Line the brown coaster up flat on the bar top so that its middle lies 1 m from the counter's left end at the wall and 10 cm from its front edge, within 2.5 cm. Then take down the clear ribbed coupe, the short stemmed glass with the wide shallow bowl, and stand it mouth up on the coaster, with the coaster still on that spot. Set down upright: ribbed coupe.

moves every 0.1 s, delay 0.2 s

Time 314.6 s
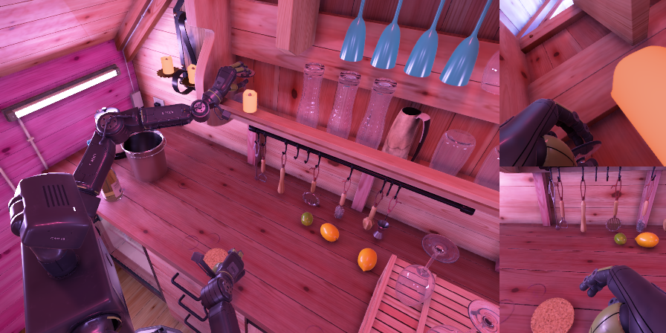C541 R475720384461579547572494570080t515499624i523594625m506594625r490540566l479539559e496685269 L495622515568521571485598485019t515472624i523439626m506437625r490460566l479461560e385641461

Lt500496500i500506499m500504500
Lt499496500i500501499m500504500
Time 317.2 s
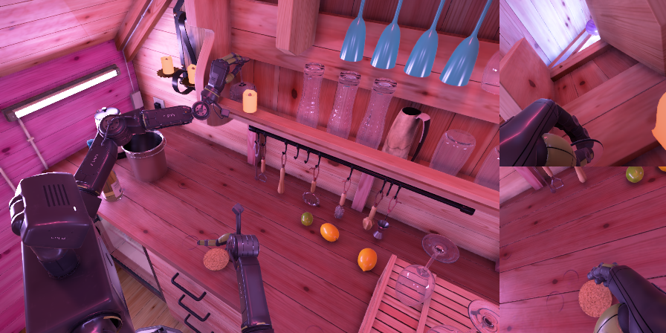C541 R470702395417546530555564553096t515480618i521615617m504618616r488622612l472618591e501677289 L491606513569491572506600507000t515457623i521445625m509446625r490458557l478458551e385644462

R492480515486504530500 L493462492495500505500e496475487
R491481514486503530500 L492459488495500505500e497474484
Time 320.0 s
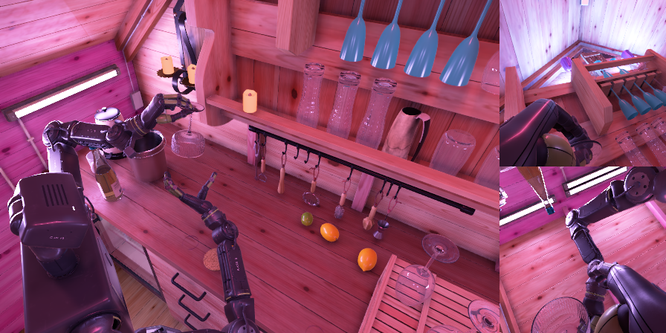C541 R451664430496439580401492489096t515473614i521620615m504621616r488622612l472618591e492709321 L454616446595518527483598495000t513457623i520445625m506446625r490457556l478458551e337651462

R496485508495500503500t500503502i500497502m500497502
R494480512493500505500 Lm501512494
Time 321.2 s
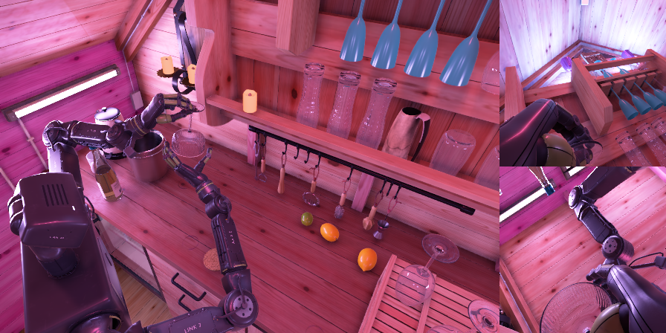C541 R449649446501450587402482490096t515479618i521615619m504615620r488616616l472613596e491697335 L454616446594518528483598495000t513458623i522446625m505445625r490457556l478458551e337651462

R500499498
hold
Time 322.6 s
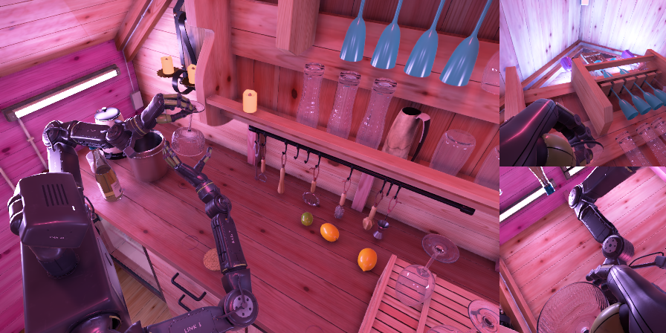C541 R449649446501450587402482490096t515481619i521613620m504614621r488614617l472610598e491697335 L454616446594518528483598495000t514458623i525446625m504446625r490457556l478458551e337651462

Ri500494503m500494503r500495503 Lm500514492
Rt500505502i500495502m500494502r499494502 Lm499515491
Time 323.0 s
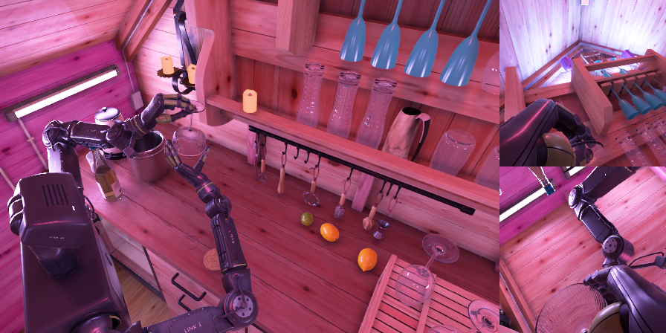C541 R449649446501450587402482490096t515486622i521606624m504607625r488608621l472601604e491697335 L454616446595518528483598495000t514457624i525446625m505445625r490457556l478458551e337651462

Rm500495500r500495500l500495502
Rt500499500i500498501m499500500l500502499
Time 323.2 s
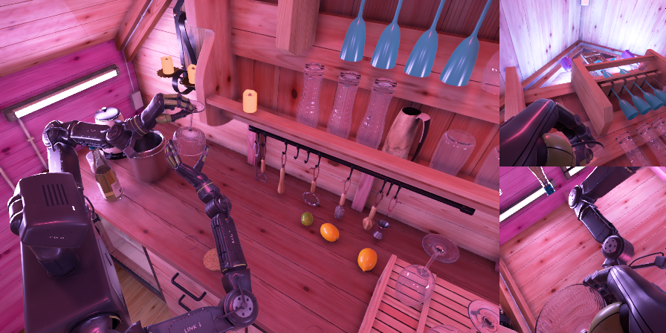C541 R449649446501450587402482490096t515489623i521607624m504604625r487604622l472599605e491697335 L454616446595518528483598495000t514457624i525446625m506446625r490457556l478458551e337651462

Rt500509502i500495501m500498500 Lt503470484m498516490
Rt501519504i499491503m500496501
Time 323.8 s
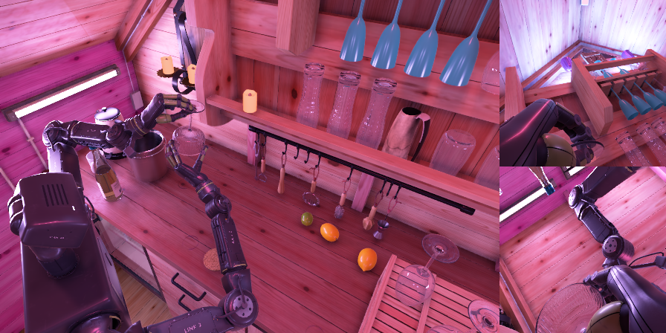C541 R449649446501450587402482491096t516493625i521607624m504604626r487600622l473598605e491697335 L454616446594518528483598495000t515457624i525446625m508445625r490457556l478458551e337651462

Rt499522503i499487503m501490500r500498500 Lm500515492
hold
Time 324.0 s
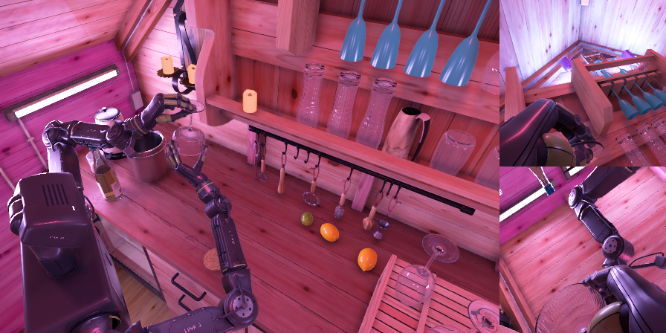C541 R449649446501450587402482491096t515492624i521604625m504602625r487599622l473596606e491697335 L454616446594518528483598495000t514457623i525446625m505445625r490457556l478458551e337651462

Lt504472486m502513494
L499499498t502486494i498506498m504506497
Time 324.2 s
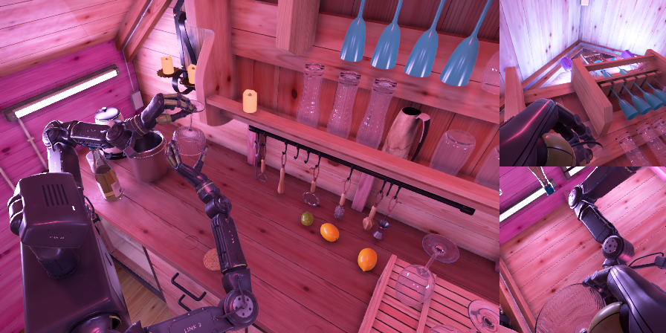C541 R449649446501450587402482490096t515492624i521604625m504602625r487598622l473594607e491697335 L454616446594518528483598495000t513457623i525446625m502446625r490457556l478458551e337651462

Lt501500500i500499500m501500500
Lt499502500i500498500m498498500
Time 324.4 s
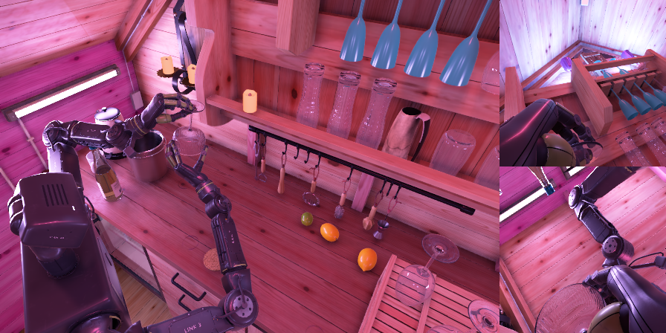C541 R449649446501450587402482490096t515492624i521604625m504602625r487598622l473594607e491697335 L454616446595518527483598495000t514457623i525445625m504445625r490457556l478458551e337651462

Lt499504500i501496500m498496500
Lt500510500i500491500m499491500r500501502l500501502
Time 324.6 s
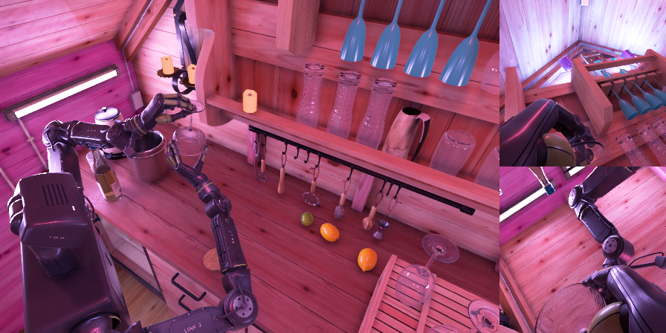C541 R449649446501450587402482491096t515492624i521604625m504602625r487598622l473594607e491697335 L454616446594518528483598495000t514459624i524444625m504444626r490457556l478458551e337651462

Lt501511500m501492500r500503504l500501503
Lt501508501i499495500m502496500r500502506l501502506
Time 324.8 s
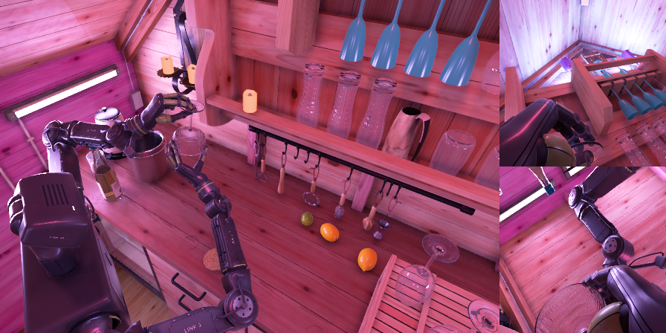C541 R449649446501450587402482491096t515492624i521604625m504602625r487598622l473594607e491697335 L454616446594518528483598495004t513461624i525442625m503442625r490457556l478458551e337651462

Li499499500m503499500r500501505l500501504
L497499497r500500504l500500503
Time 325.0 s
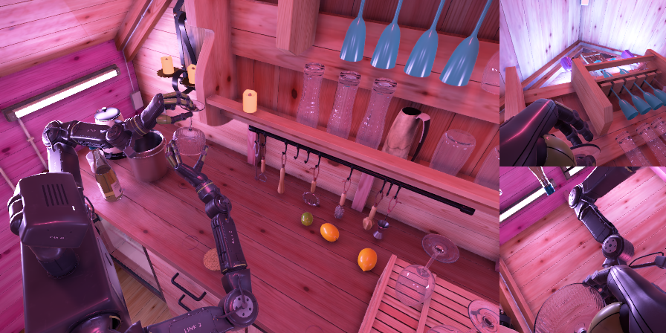C541 R449649446501450587402482491096t515492624i521604625m504602625r487598622l473594607e491697335 L454616446594518528483598495018t514469624i525436625m504436626r490459559l478459553e337651462

L494499496l500500502
L486499494r500500502
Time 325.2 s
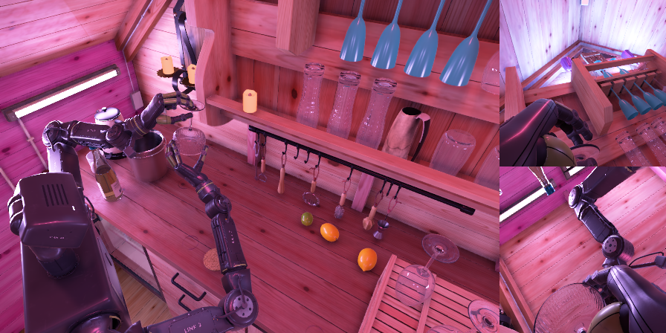C541 R449649446501450587402482490096t515492624i521604625m504602625r487598622l473594607e491697335 L454616446594518528483598495020t514471625i524435625m506436626r490460563l478460556e337651462

L478499493r500500502
R499499498501500499500 L473497495l500500501
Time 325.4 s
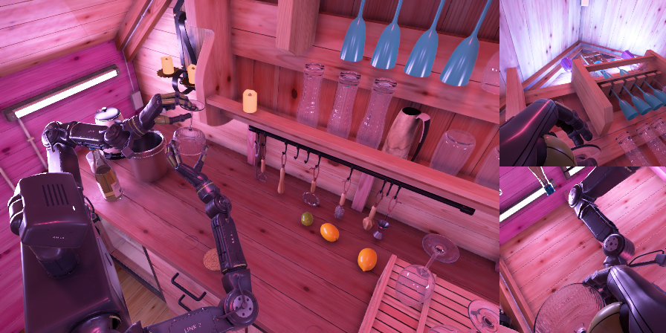C541 R449649446501450587402482490096t515492624i521604625m504602625r487598622l473594607e491697335 L452616445594518528483598495020t514471625i524436625m506436626r490460564l478460558e336651462

R500501497501500497500 L472496500
R503504495503500493500 L473494509l500501501
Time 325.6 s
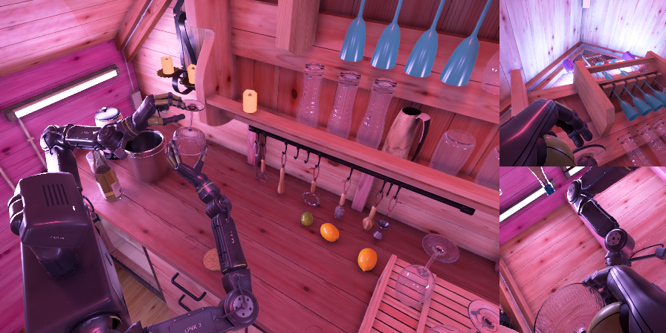C541 R449649446501450587402482490096t515492624i521604625m504602625r487598622l473594607e491697335 L446616444594518528483598495020t514471625i524436625m506436626r490460565l478460558e333655462

R505507492505500489500t498523503i500489503m500491501 L474490520
R507511489507500485500 L475488527
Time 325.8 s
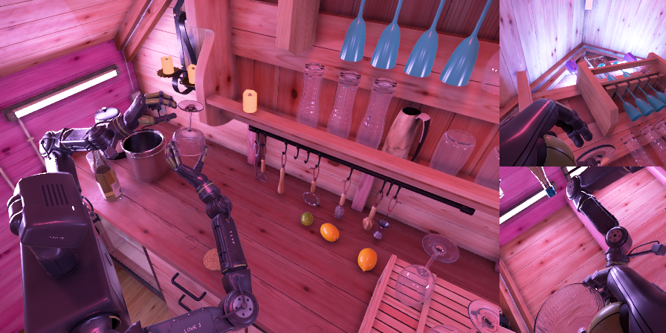C541 R449650445500450586402484490096t515492624i521604625m504602625r487598622l473594607e491697335 L442615445594517528483598495020t514471625i524436625m506436626r490460566l478460559e330661462

R508514487509499481500e508487489 L476488528
R510517484511499476500e508486489 L480490522
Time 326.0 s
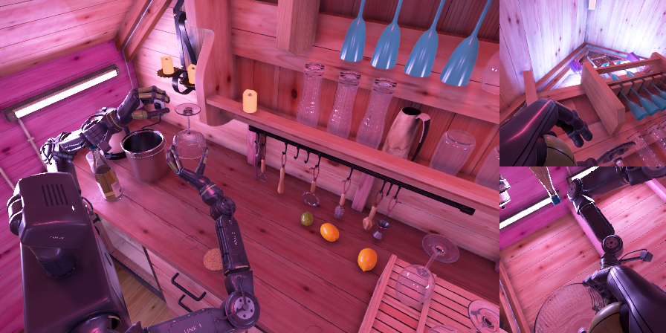C541 R450652443494446584401495490096t515492624i522605625m504602625r487598622l473594607e492696333 L435613451595518527483598495020t514471625i524436625m506436626r490460566l478461559e328669462

R512519481513499471500e508485488 L487493513
R513522480515499467500 L493496505
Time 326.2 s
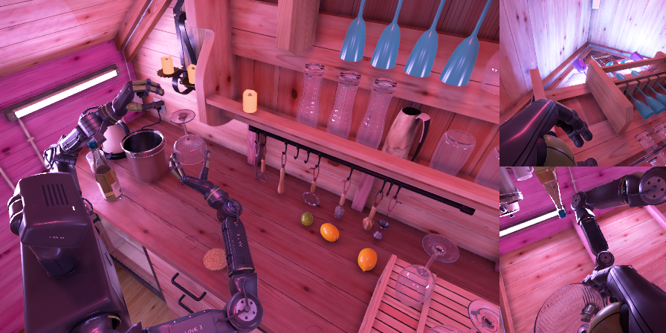C541 R451656440484441579401512489096t515492624i522605624m504603625r487598622l473595607e494693331 L430611457595518527483598495020t514471625i524436625m506436626r490460566l478461559e327675462

R513522479516499465500 L498498501
R513522480516499464500
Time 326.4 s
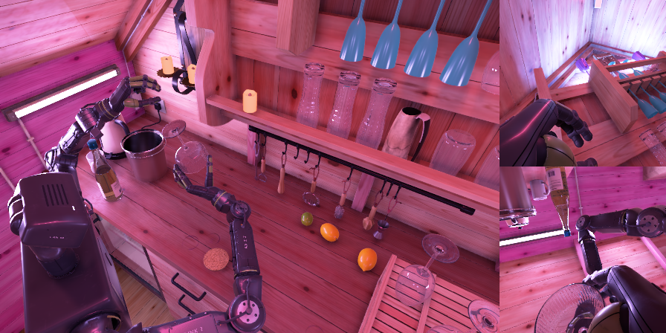C541 R454661436469439573407536491096t514493624i522605624m504603625r487598622l473595607e496690328 L427610460595518527483598495020t514471625i524436625m506436626r490460566l478461559e327678462

R513521480516500464500
R512520480516500464500t500521503m500489501 L499499498
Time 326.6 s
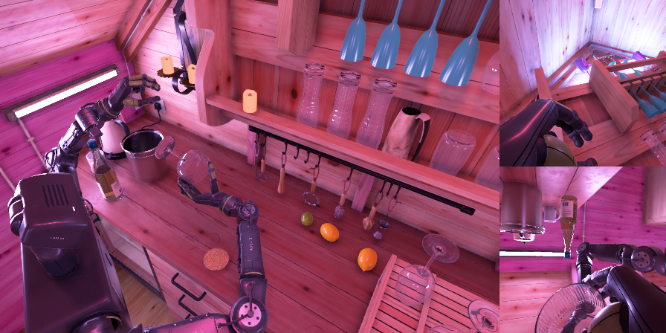C541 R456666431452441565421561497096t514493624i522605624m504603625r487598622l473595607e497688325 L427609460595518527483598495020t514471625i524436625m506436626r490460566l478461559e327679462

R511518480516499464500e506480483
R511517481516499464500e505480481
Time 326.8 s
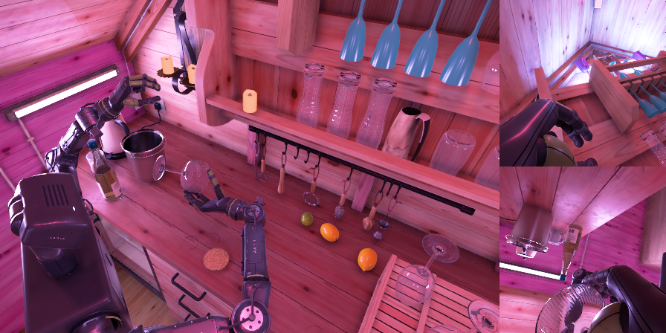C541 R459672427437449558440580506096t513493624i522605624m504603625r487598622l473595607e499685321 L427610460594518528483598495020t514471625i524436625m506436626r490460566l478461559e327679462

R510516481516499464500
R509515482516499464500t502521503i498488503l499503499
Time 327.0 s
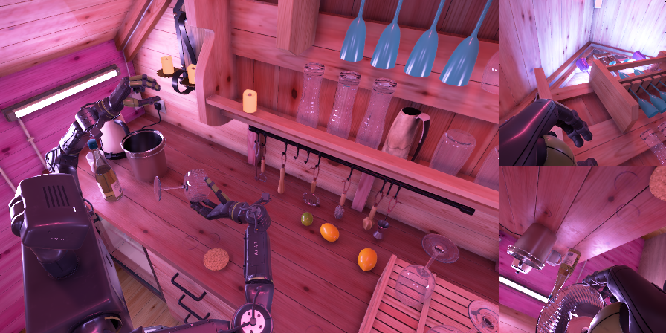C541 R461677422424462552465592516096t513493624i522605624m504603625r487598622l473595607e500681317 L427610460594518528483598495020t514471625i524436625m506436626r490460566l478461559e327679462

R509516482516500464500
R508515482516500464500
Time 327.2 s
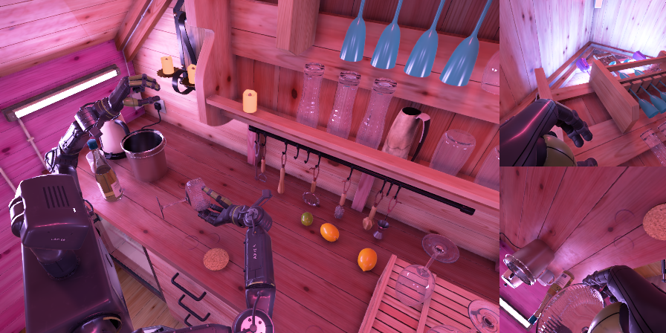C541 R463681418415479548491596527096t513493624i522605624m504603625r487598622l473595607e501677313 L427609460595518528483598495020t514471625i524436625m506436626r490460566l478461559e327679462

R507514482516499464500
R506513482516499464500e499483473
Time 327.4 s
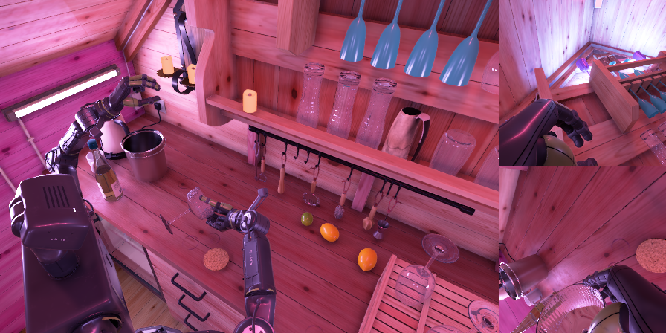C541 R464685416412493547511592536096t513493624i522605624m504603625r487598622l473597606e502674307 L427610460594518528483598495020t514471625i524436625m506436626r490460566l478461559e327679462

R506513482516499464500t503521503
R506512483515500465500
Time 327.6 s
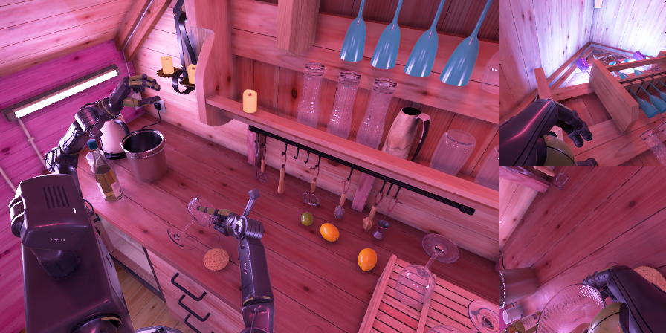C541 R466690411413517546541576550096t513492624i521605625m504603626r487598622l472598606e502672301 L427610460595518528483598495020t514471625i524436625m506436626r490460566l478461559e327679462

R505512484514500467500
R503509486513499471500
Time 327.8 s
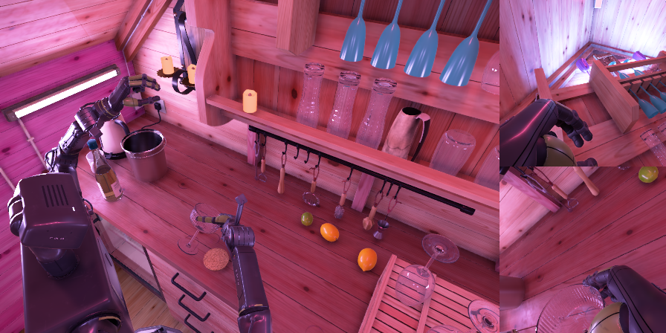C541 R468694407420534549559556558096t514492624i521605625m504603626r487598622l472598606e501668294 L427610460595518528483598495020t514471625i524436625m506436626r490460566l478461559e327679462

R502508489511499475500
R502507491509499479500
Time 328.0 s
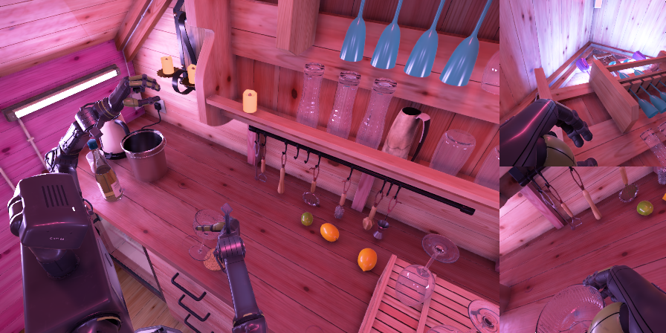C541 R469697404430547553570533563096t515492624i521604625m504602626r487598622l472598606e500665289 L427610460594518528483598495020t514471625i524436625m506436626r490460566l478461559e327679462

R501505492507500484500
R501503494506500489500
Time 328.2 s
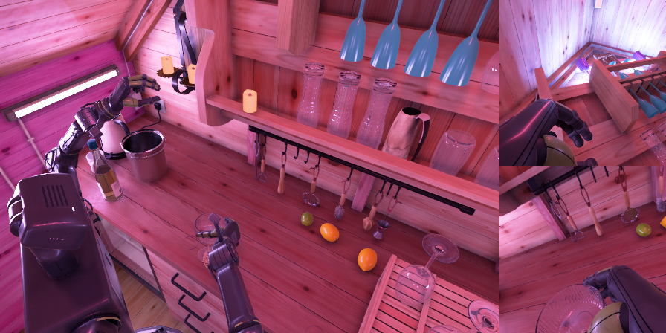C541 R470699403439555557574515565096t515492624i521604625m503602626r487598622l472598606e500665285 L427610460595518528483598495020t514471625i524436625m506436626r490460566l478461559e327679462

R501501496504500493500
R501500498502500496500
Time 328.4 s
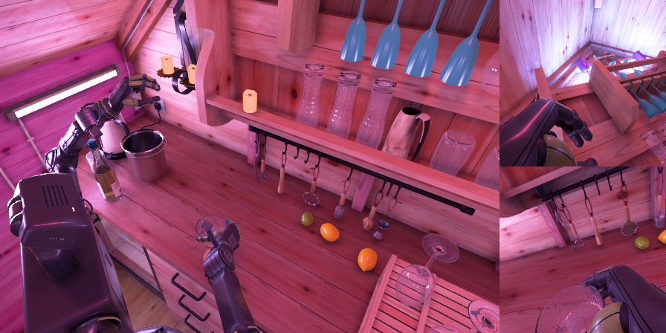C541 R470701401445558560575504566096t515492624i521604625m503602626r487598622l472598606e500668283 L427610460594518528483598495020t514471625i524436625m506436626r490460566l478461559e327679462

hold
hold
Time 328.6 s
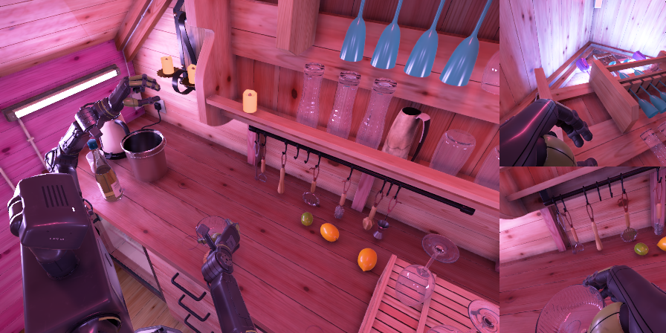C541 R470701401447559561575499566096t515492624i521604625m503602626r487598622l472598606e500670282 L427610460594518528483598495020t514471625i524436625m506436626r490460566l478461559e327679462

hold
Rt500522504i499489503 L500499498
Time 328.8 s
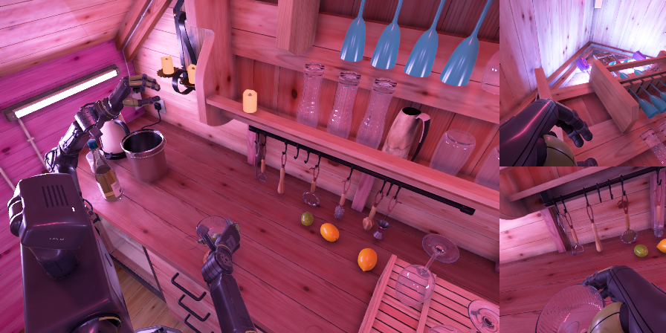C541 R471701401448560561575498566096t515492624i521604625m503602626r487598622l472598606e500670282 L427610460594518528483598495020t514471625i524436625m506436626r490460566l478461559e327679462

R500499498
R500502498501500501500
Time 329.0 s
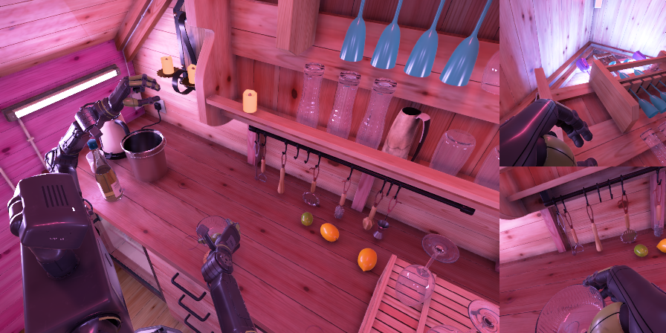C541 R471701401448560561575498566096t515492624i521604625m503602626r487598622l472598606e500670282 L427610460594518528483598495020t514471625i524436625m506436626r490460566l478461559e327679462

R500505498502500502500
R501509497503500503500
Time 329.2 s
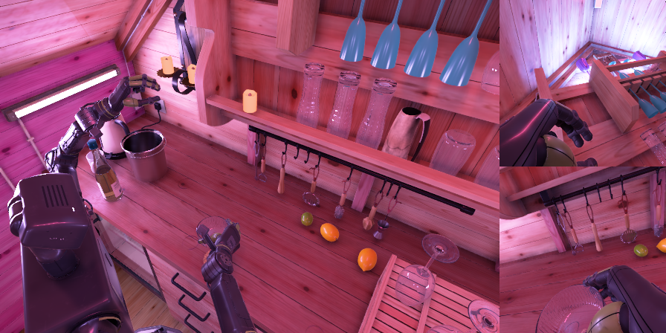C541 R471702401448559561575498566096t514492624i521605625m503602626r487598622l472598606e500670282 L427610460594518528483598495020t514471625i524436625m506436626r490460566l478461559e327679462

R501513497504500504500
R501513497503500504500
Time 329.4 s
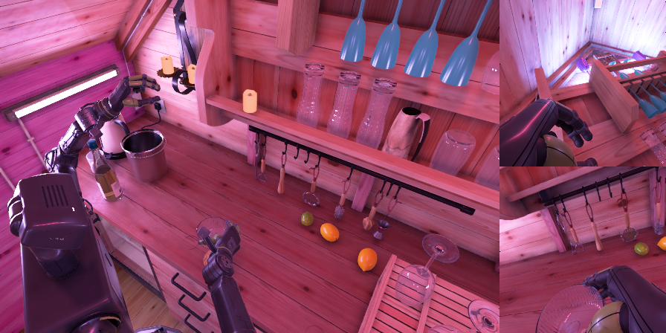C541 R471703401447557562575498566096t514492624i521605625m503602626r487598622l472598606e500672282 L427610460594518528483598495020t514471625i524436625m506436626r490460566l478461559e327679462

R500510497502500503500
R500507498
